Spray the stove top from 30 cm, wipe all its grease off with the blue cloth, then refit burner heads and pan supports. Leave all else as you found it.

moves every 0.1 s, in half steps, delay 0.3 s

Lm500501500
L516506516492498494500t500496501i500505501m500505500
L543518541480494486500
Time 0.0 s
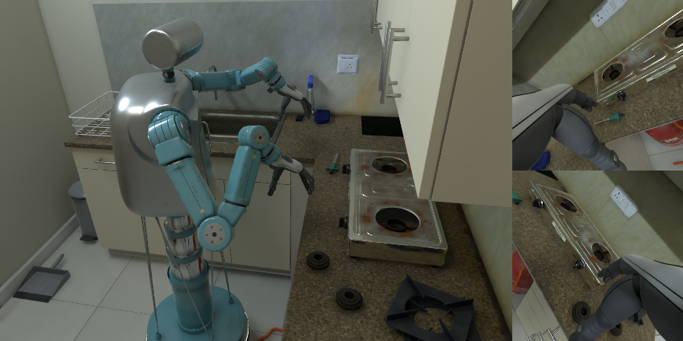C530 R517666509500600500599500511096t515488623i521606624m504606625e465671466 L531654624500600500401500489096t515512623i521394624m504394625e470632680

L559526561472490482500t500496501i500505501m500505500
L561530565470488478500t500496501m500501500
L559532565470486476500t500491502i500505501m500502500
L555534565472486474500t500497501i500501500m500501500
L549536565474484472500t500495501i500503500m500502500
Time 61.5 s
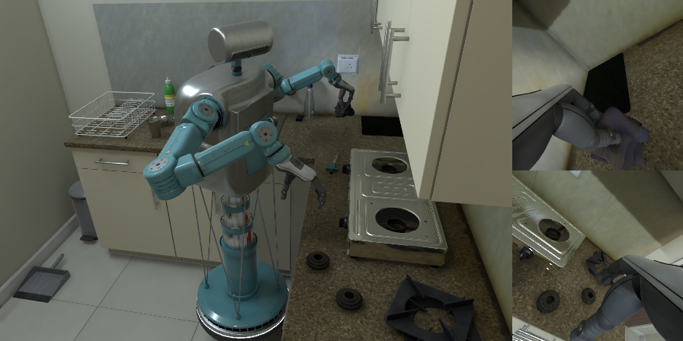C530 R524659487500600500593500464092t515493624i521601625m504600625e434633478 L605685732500600500406500465015t527477626i522445627m506451626e514661722

L479518558500462500500t495454482
L479518558500462500500
L477518558502464500500m499515492
L477516558502464500500
L479516558500462500500e504496502
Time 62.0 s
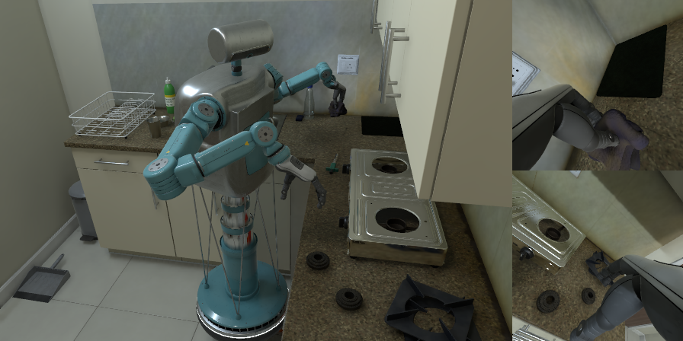C530 R524659487500600500593500464092t515493624i521601625m504600625e434633478 L599690747500600499423500436016t523478627i522445627m506449627e511664721

L479518558500462500500
L479518558500462500500
L477518558500462500500
L477518558502464500500
L479522558502464502500
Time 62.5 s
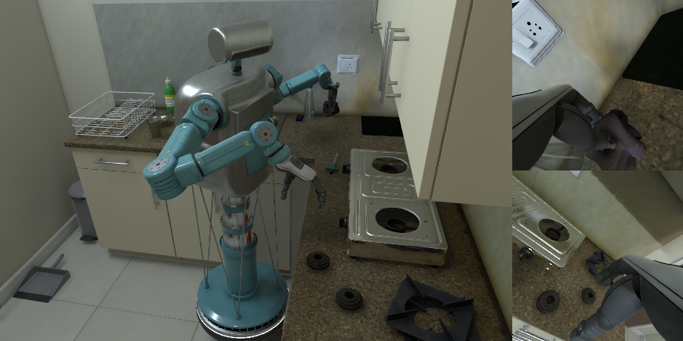C530 R524659487500600500593500464092t515493624i521601625m504600625e434633478 L592695763500600500449500414017t518478627i522445627m505448628e512664720

L485536556500470502500t503453481m501518490
L491552552500478500500
L499562542502488500500
L504560528
L504550514
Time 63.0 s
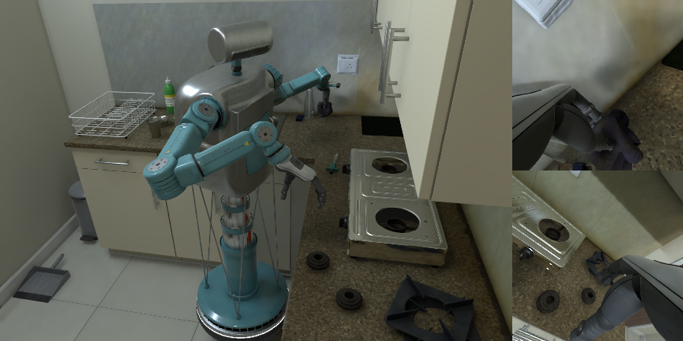C530 R524659487500600500593500464092t515493624i521601625m504600625e434633478 L587702778500600499477499403017t514478627i522446627m503446628e517663720

L500540504
L500522500
hold
hold
L498504500
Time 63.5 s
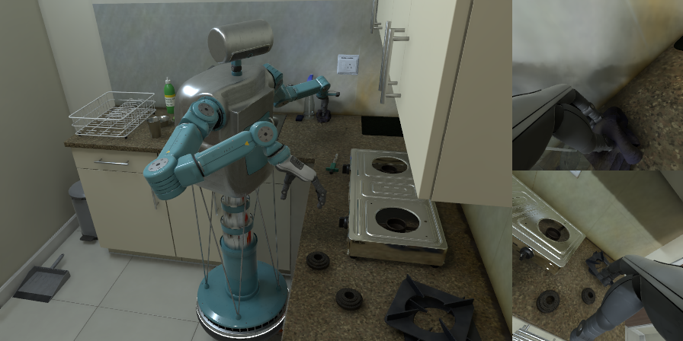C530 R524659487500600500593500464092t515493624i521601625m504600625e434633478 L588715783500600500480500402017t513478627i522446627m503447628e521665719

hold
Lt505458486i497523490m502513493
L500502500t503482496i499497500m501491499
Lt502511499i500468501m501470499
Lt502523498i500462498m501461498
Lt502527498i499468496m501468496
Lt501522497i499478494m501479495
Lt500506499i499487496m501489496
